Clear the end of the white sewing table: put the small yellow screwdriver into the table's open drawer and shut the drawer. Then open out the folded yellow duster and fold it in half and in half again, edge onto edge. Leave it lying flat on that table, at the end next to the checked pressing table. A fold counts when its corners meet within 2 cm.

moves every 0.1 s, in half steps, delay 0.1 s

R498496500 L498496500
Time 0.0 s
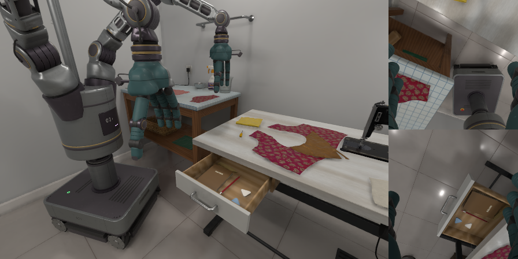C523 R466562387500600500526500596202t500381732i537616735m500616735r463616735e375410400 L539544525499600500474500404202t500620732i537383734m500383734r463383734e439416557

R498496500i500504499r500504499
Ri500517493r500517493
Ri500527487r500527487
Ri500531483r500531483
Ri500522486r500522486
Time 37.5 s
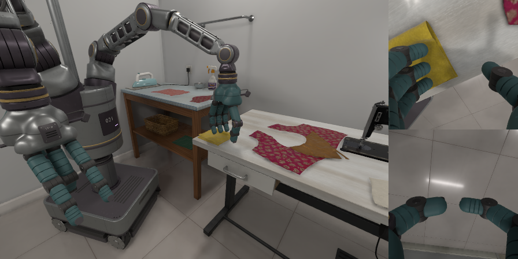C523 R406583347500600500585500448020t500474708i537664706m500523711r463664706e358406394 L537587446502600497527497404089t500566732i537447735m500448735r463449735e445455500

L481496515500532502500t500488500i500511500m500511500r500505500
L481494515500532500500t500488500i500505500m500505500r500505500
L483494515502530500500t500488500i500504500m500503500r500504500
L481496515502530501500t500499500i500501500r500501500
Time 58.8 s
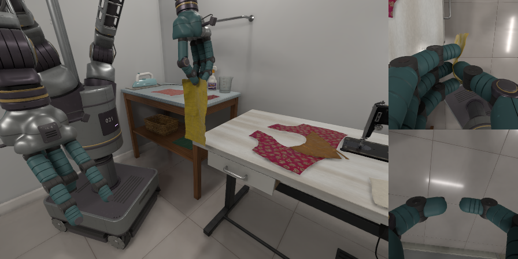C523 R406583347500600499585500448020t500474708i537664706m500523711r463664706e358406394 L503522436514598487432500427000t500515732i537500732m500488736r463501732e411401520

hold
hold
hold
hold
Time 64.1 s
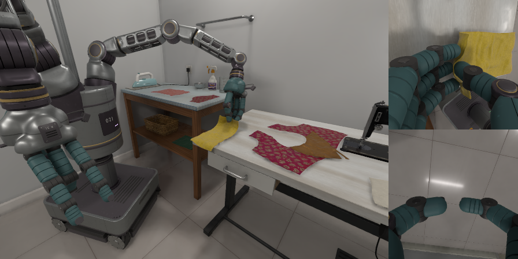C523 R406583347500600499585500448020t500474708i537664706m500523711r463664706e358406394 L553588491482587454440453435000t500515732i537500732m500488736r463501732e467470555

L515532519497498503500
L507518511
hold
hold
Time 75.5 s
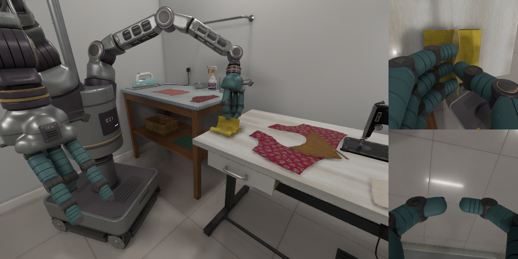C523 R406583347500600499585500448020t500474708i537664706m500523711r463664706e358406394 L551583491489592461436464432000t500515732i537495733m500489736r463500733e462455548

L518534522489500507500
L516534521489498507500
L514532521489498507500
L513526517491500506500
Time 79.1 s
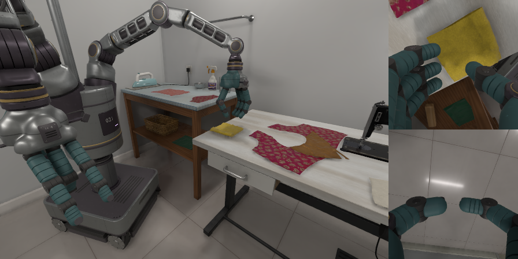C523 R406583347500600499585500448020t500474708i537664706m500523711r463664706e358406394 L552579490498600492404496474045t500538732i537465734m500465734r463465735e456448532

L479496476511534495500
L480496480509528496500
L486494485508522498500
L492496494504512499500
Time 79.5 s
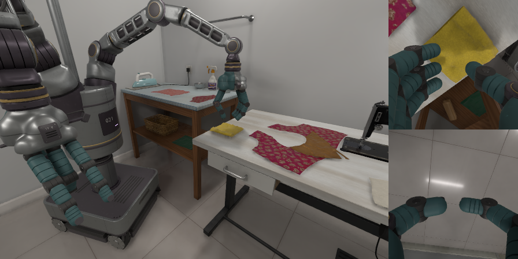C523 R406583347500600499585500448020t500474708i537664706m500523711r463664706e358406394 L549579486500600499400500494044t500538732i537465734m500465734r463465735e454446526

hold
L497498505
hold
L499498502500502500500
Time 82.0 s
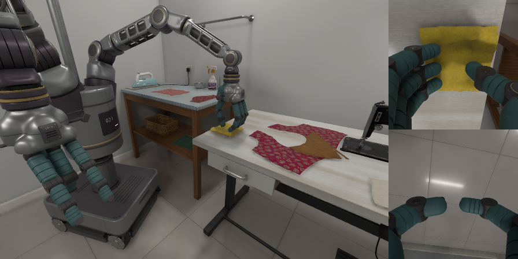C523 R406583347500600499585500448020t500474708i537664706m500523711r463664706e358406394 L548593482500600500427500568044t500538732i537465734m500465734r463465735e458455528

L499506502
L499508502
L499508502
L499508502
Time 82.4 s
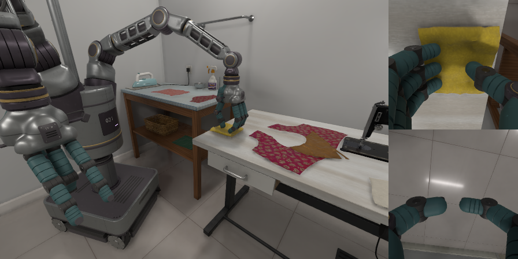C523 R406583347500600499585500448020t500474708i537664706m500523711r463664706e358406394 L548595482500600500427500568044t500538732i537465734m500465734r463465735e458457528

L499508502
L499508502
L499496502
hold
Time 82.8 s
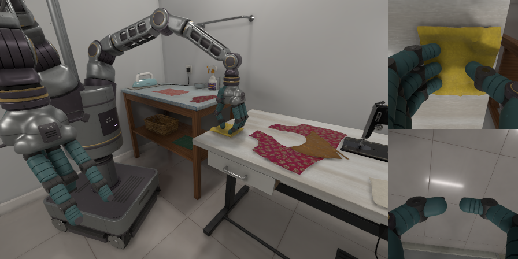C523 R406583347500600499585500448020t500474708i537664706m500523711r463664706e358406394 L548595482500600500427499568044t500538732i537465734m500465734r463465735e459458528

hold
hold
hold
hold
L498498500500498500500
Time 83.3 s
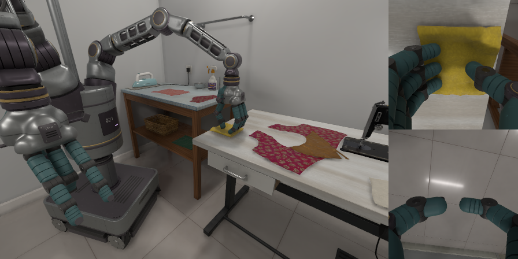C523 R406583347500600499585500448020t500474708i537664706m500523711r463664706e358406394 L548595482500600500427500568044t500538732i537465734m500465734r463465735e459457528

L498500499500490500500
L496502493500480500500
L495502489498470500500
L496502483498464500500
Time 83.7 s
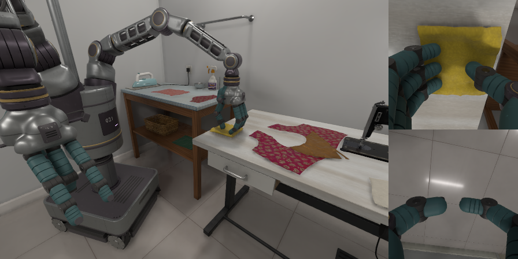C523 R406583347500600499585500448020t500474708i537664706m500523711r463664706e358406394 L548595481499600500419499558044t500538732i537466734m500465734r463465734e458458526

L496502485500462498500
L496502483500462498500i500499500
L494502483500460498500
L494504485498460500500
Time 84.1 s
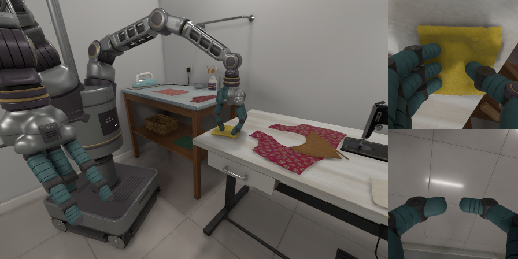C523 R406583347500600499585500448020t500474708i537664706m500523711r463664706e358406394 L547595477500600500406500534044t500538732i537465734m500465734r463465735e457458522

L494502483498460500500
L492502486500462498500
L487504483500462498500
L483502482500462498500
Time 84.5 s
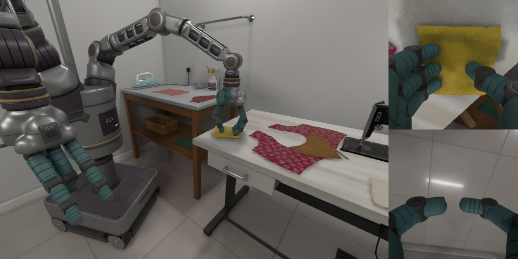C523 R406583347500600499585500448020t500474708i537664706m500523711r463664706e358406394 L546595473500600500400500507044t500537732i537465734m500465734r463465734e456458518

L479502481498460500500
L474502478498460500500t500501500
L472502480500460500500
L470502479500462500500i500500501
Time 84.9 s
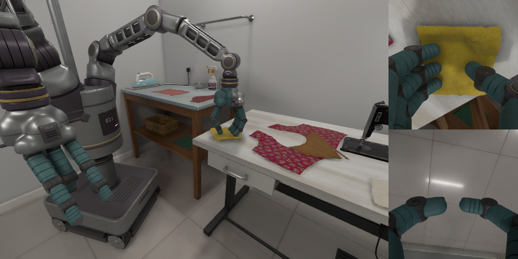C523 R406583347500600499585500448020t500474708i537664706m500523711r463664706e358406394 L541595469500600500403500475043t500537732i537465734m500465734r463465734e453456514

L470502479500462500500
L468502481500462500500
L466502480500462500500
L466502480498462500500
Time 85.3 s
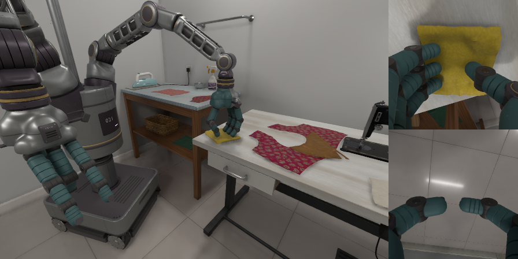C523 R406583347500600500585500448020t500474708i537664706m500523711r463664706e358406394 L535595464500600500414500450043t500537731i537465735m500465734r463465734e449452509

L462502479498460500500
L458502480500462502500
L450502476500466502500t500502500i500500499
L452502473500474502500t500502501
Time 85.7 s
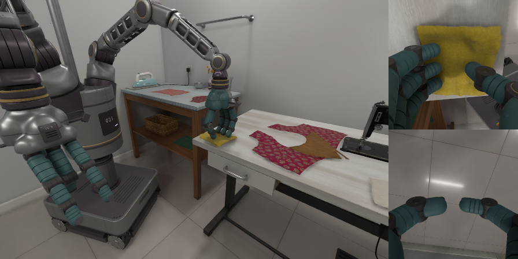C523 R406583347500600499585500448020t500474708i537664706m500523711r463664706e358406394 L528595460500600500428500431043t500537731i537465735m500465734r463465734e444447504

L457502470500486500500
L469502475
L480502485
hold
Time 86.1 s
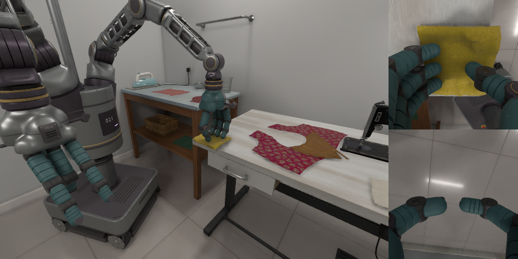C523 R406583347500600500585500448020t500474708i537664706m500523711r463664706e358406394 L522595455501600500432501427044t500537732i537465734m500465734r463465734e440445500

Lt500502501
L499502502
L499492502t500507501i500496500m500496500r500496501
L499478502t500511501i500493500m500492500r500491501
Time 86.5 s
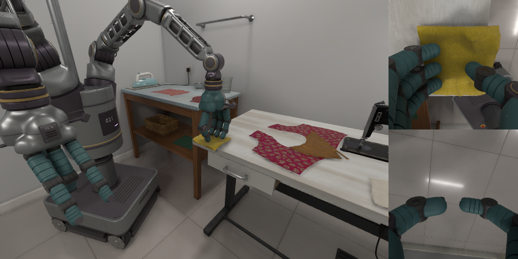C523 R406583347500600499585500448020t500474708i537664706m500523711r463664706e358406394 L522595454500600500432500427049t500540732i537463734m500463735r463463735e440445500

L496464501t500510500r500492500
L488462495504500493500t500503499m500496500r500496499
L480468485510500483500r500500499
L466482472516502475500t500498500r500501500
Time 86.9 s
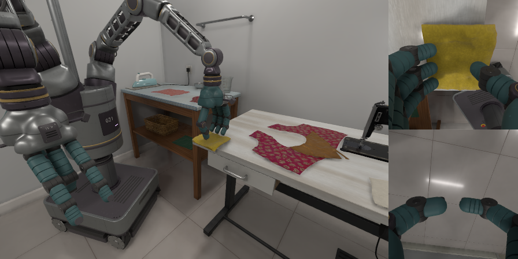C523 R406583347500600499585500448020t500474708i537664706m500523711r463664706e358406394 L521589453505600502432505427060t500546732i537458734m500458735r463458734e434439497

L458490465521504468500
L453496462522504463500t500499500
R499496502 L455494462524504463500
L458492463524504463500
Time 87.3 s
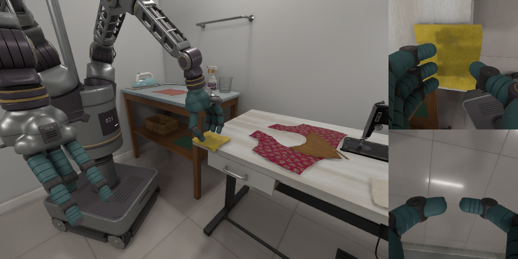C523 R406583347500600500585500448020t500474708i537664706m500523711r463664706e358406394 L512588445531594516435533431059t500545732i537458734m500458735r463458735e412435477

L458496465525504462500
L460504467525504462500
L465514470526504464500
L476534479526502466500e393624412
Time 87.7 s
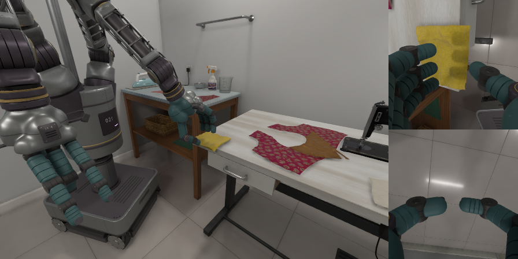C523 R406583347500600499585500448020t500474708i537664706m500523711r463664706e358406394 L506589440550582528443555439059t500545732i537458734m500458735r463458735e384448456

R501496504 L487550489526502471500e426634430
L496560499525502475500e447634448
L503552505521502478500
L510536514515502486500
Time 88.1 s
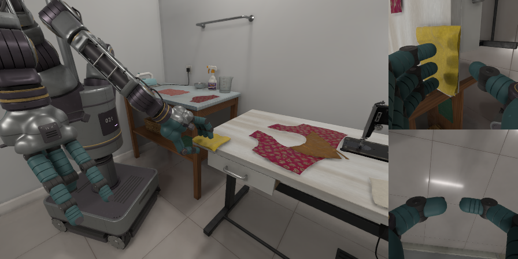C523 R406583347500600499585500448020t500474708i537664706m500523711r463664706e358406394 L506599439563566541454574450059t500545732i537458734m500458735r463458735e372472445

L518516522506502492500
L524504529
L520500528
L511498518
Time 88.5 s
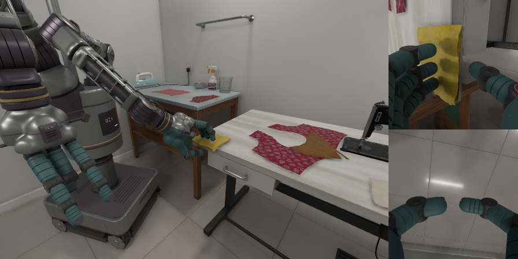C523 R406583347500600499585500448020t500474708i537664706m500523711r463664706e358406394 L510602444565563542456577453059t500545732i537458734m500458735r463458735e373478444

R498496500
hold
hold
hold
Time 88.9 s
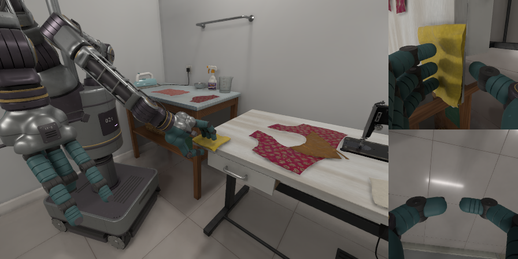C523 R406583347500600500585500448020t500474708i537664706m500523711r463664706e358406394 L511602444565563542456576453059t500545732i537458734m500458735r463458735e373477444

L500494502t500501500i500499500r500499500
L503488505
L506482507t500498500i500502500m500502500r500502500
L503482505i500501500m500501500r500502500
L498486500i500501500m500502500r500502500
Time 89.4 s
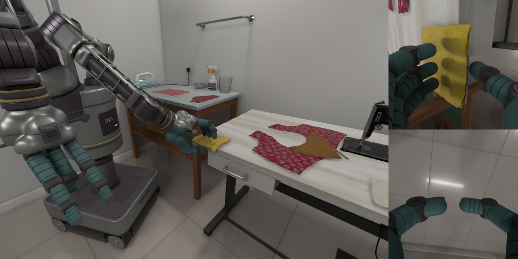C523 R406583347500600500585500448020t500474708i537664706m500523711r463664706e358406394 L512600445565563542456576453057t500544732i537459734m500459735r463459735e373476444

L495490497m500501500
L495492497t500497499i500502500m500502500r500502500
L496492499t500498500m500502500r500502500
L496492499t500495500i500504500m500505500r500505500
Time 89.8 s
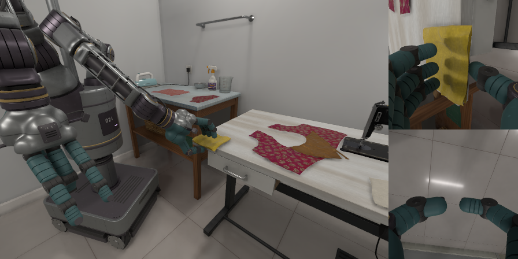C523 R406583347500600500585500448020t500474708i537664706m500523711r463664706e358406394 L511598444565563542456576453053t500542731i537460734m500461734r463461735e373475444

Li500504500m500505500r500505500
L496494499t500496500i500506500m500505500r500505500
L496494499t500496500m500505500r500505500
L496494499t500496500i500506500m500505500r500505500
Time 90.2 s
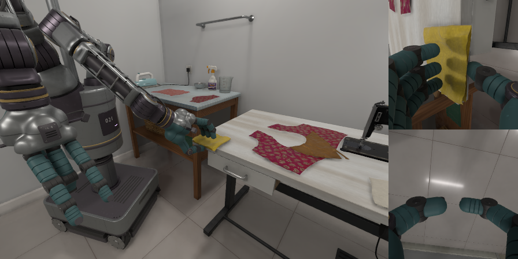C523 R406583347500600499585500448020t500474708i537664706m500523711r463664706e358406394 L510598444565563542456576453042t500537732i537466734m500467734r463467735e372475444

L496494499t500496500m500505500r500505500
L496496499t500494500i500506500m500505500r500505500
L495494497t500496500m500505500r500505500
Lt500494500i500504500m500505500r500505500
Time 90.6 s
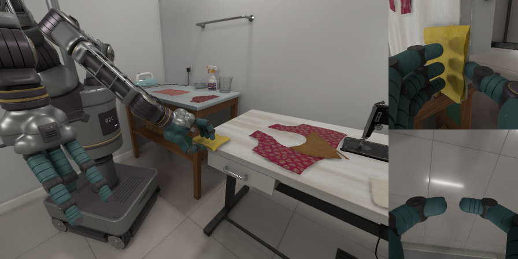C523 R406583347500600499585500448020t500474708i537664706m500523711r463664706e358406394 L510598443565563542456577453030t500531731i537472734m500473734r463473735e372474444

L498494499i500504500m500505500r500505500
L496496499t500496500i500504500m500505500r500505500
Lt500496500i500504500m500505500r500505500
L496496499t500496500i500504500m500505500r500505500
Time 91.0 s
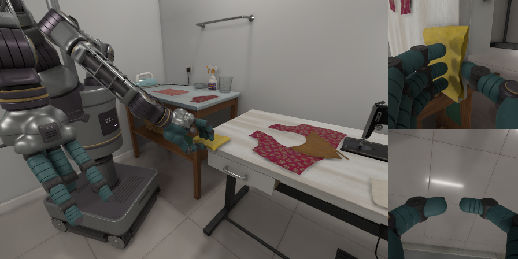C523 R406583347500600499585500448020t500474708i537664706m500523711r463664706e358406394 L509597442565563542456576453020t500527731i537477734m500479734r463479735e371474444

L496496499t500496500i500504500m500505500r500505500
Lt500496500i500504500m500505500r500505500
Lt500496500i500504500m500505500r500505500
L498498500t500496500i500504500m500505500r500505500
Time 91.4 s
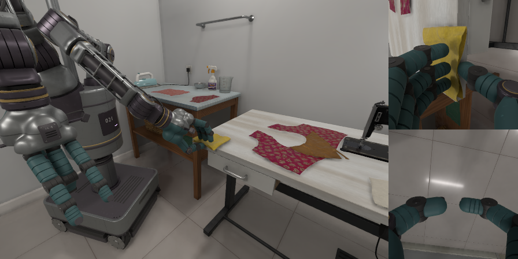C523 R406583347500600499585500448020t500474708i537664706m500523711r463664706e358406394 L509597442565563542456577453009t500522731i537481734m500485735r463485735e371474444

Lt500496500i500504500m500505500r500505500
L499496502t500496500i500504500m500505500r500505500
L502486508495498505500t500496500i500504500m500505500r500505500
L507476513488500511500t500496501i500504501m500505500r500505500
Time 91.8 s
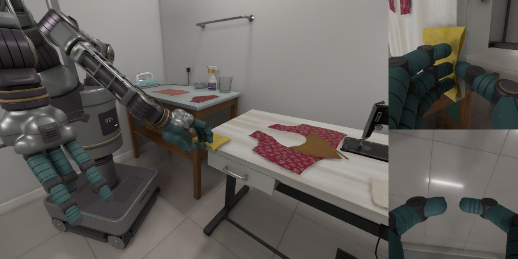C523 R406583347500600500585500448020t500474708i537664706m500523711r463664706e358406394 L509597442564564542456576452001t500518732i537486734m500489735r463491735e372473444

L513464517480500520500t500495500i500504500m500506499r500504500
L516460523474500525500t500498500i500505500
L519458524470498526500t500499499i500506500m500503499
L519464526470498528500i500505500m500503498
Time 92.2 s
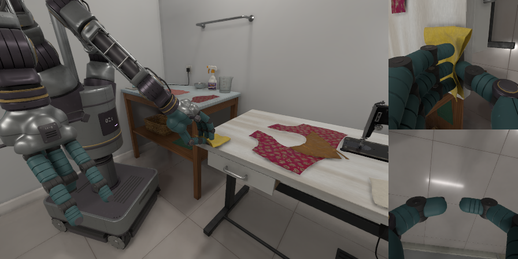C523 R406583347500600500585500448020t500474708i537664706m500523711r463664706e358406394 L511591445554578530446560441001t500518733i537492735m500490736r463495735e385451455

L519470524470500528500t500494498i500500499m500505498r500502499
L521476524470500528500t500489496i500500498m500507497r500504498
L521480524470500528500t500486495i500502498m500509497r500505498
R499496502 L521482526470500528500m500510496r500504498
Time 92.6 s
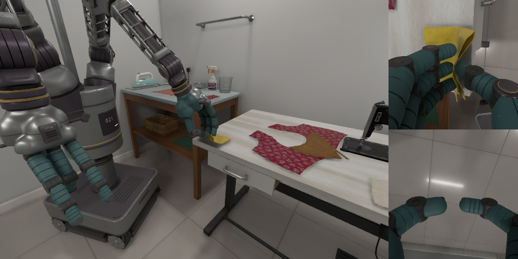C523 R406583347500600500585500448020t500474708i537664706m500523711r463664706e358406394 L515587448539591513437537432000t500517733i537494733m500489736r463498733e407432476

L521482526470500528500
L521482526470500528500
L521482526470500528500
L522486527468500529500
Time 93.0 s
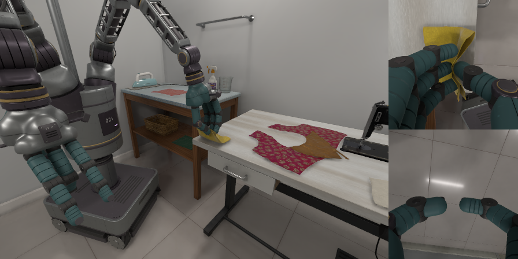C523 R406583347500600500585500448020t500474708i537664706m500523711r463664706e358406394 L518585452522598495432511427000t500515732i537496732m500488737r463500732e427426501

L522490527468500529500t500489495
L522496529468500529500
L522502527468500529500
L523506527468500529500
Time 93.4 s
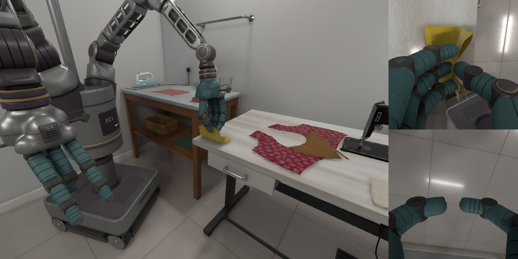C523 R406583347500600499585500448020t500474708i537664706m500523711r463664706e358406394 L522584457503597476433484427000t500515732i537496732m500487737r463500732e445431526

L523508527468500529500
L523508527468500527500
L520512528468500527500
L519512526469498524500
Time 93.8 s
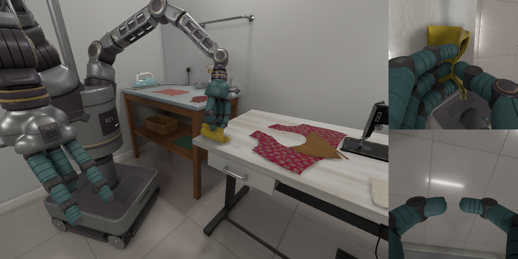C523 R406583347500600499585500448020t500474708i537664706m500523711r463664706e358406394 L526586461485589458438458433000t500515732i537496732m500487737r463500732e457445544

L519518524473498523500
L516522523474500521500
L516528521476500519500
L513530519479498516500
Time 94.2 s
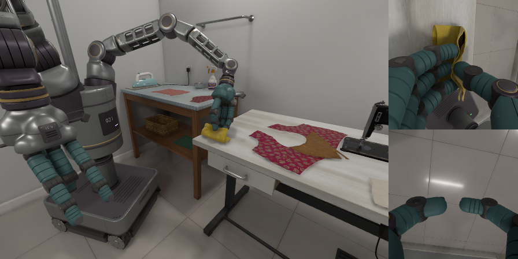C523 R406583347500600499585500448020t500474708i537664706m500523711r463664706e358406394 L530590465473578444446439442000t500515732i537496732m500487737r463500732e465464554

L507518513487498512500
hold
L498498500
hold
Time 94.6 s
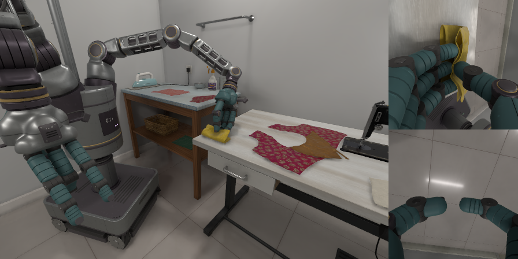C523 R406583347500600499585500448020t500474708i537664706m500523711r463664706e358406394 L531592466469573439450433445000t500515732i537496732m500487737r463500732e467473556

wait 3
R499496502 L499496502
L499498502
Lt500494497i500496501m500507497r500495501
Lt500502498i500489501m500498497r500486502
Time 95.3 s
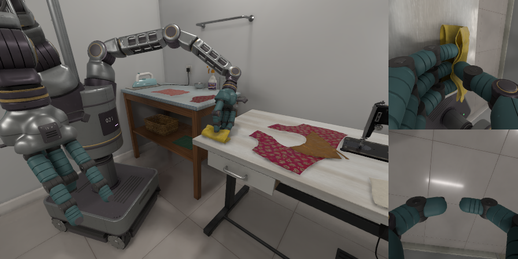C523 R406583347500600499585500448020t500474708i537664706m500523711r463664706e358406394 L531593466469573439450433445000t500515732i537494733m500487736r463498733e467473556

L499496502498500499500t500508500i500485502m500493498r500481502
Lt500509501i500488502m500492499r500484502
Lt500507501i500493501r500491501
Lr500494501
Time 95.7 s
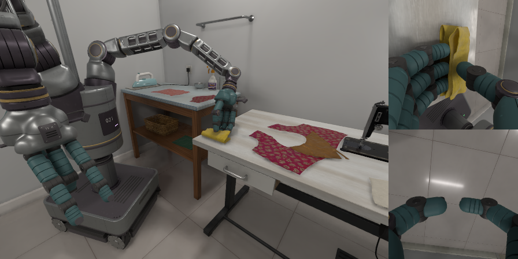C523 R406583347500600499585500448020t500474708i537664706m500523711r463664706e358406394 L531592466470573438449433446015t500523732i537480735m500480735r463483734e467472556

Lt500501500r500495501
Lr500495501
L499498502r500494502
L496496501
Lr500494502
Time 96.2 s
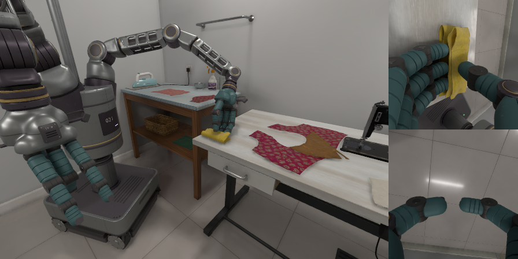C523 R406583347500600499585500448020t500474708i537664706m500523711r463664706e358406394 L531592466470573439450433445017t500524732i537479735m500479735r463481734e467472556

L496496501t500502500i500497500m500498500r500491501
L504494509t500507500i500493500m500493500r500486501
L513494519r500486501
L519494526r500487501
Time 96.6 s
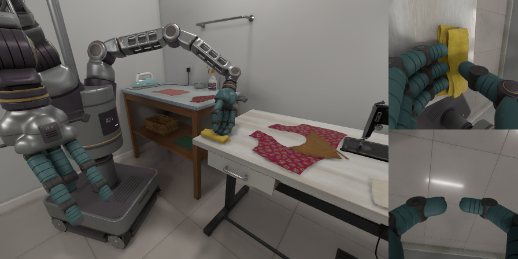C523 R406583347500600500585500448020t500474708i537664706m500523711r463664706e358406394 L532591467470573439449433445024t500527732i537475735m500475735r463475734e467472557

L519496526
L519494526500500500500
L519494526t500503500i500497500m500497500r500490502
L515488519505500495500t500508500i500491500m500492500r500485502
